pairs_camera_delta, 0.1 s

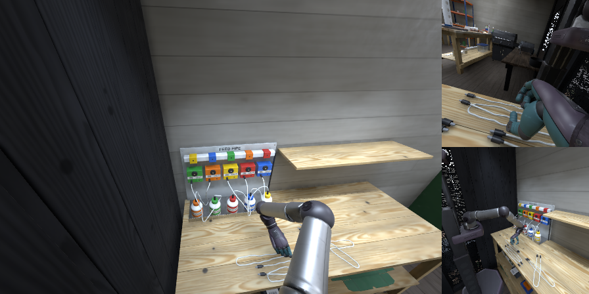R 348 540 758, 47 86 21, 2 23 -97, 13, tips 17 27 107, 17 67 108, 6 43 74, -10 41 66, -21 39 59. Base. Camera 927, 0 -88 -47

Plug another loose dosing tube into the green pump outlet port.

position x=+0 y=+35 z=+2 rotation rx=-6.0 ry=-3.4 rz=-6.3 grip=+1 thumb thumb_x=+0 thumb_y=+0 thumb_z=+0 index index_x=+0 index_y=-1 index_z=+0 middle middle_x=+0 middle_y=+0 middle_z=+0 ring ring_x=+0 ring_y=+0 ring_z=+0
